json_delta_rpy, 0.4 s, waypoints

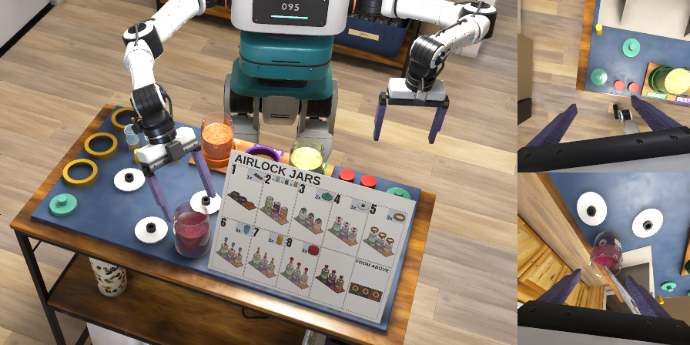R 720 -215 172, 39 36 -85, -68 74 1, 106. L 480 298 197, 0 0 -100, 0 -100 0, 128. Base. Camera 1689 -67 1318, -69 0 -73, -4 100 4

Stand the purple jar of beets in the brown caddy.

{"right": {"position": {"x": 0.9, "y": 2.5, "z": -72.6}, "rotation": {"roll": -0.3, "pitch": -0.4, "yaw": 0.1}}, "left": {"position": {"x": 0.0, "y": 0.1, "z": -0.1}}}
